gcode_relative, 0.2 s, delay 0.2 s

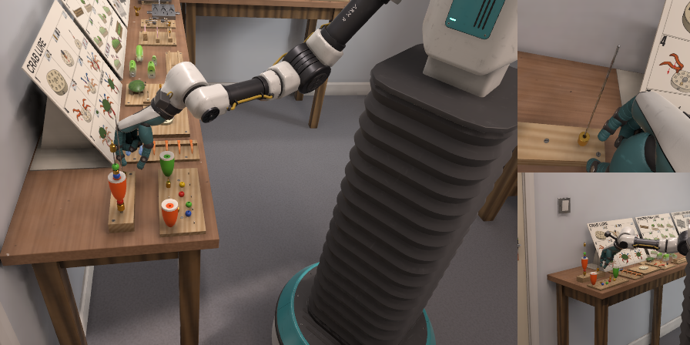R 537 -458 67, 29 19 -94, 57 -82 0, 13, tips 15 27 125, 16 66 126, 7 44 74, -10 41 65, -21 39 59. Base. Camera 949 247 691, -61 -49 -62, -69 72 10

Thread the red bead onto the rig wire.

G91 G1 X-14.2 Y24.8 Z10.4 A-0.1 B-0.1 C-6.7 S12.8
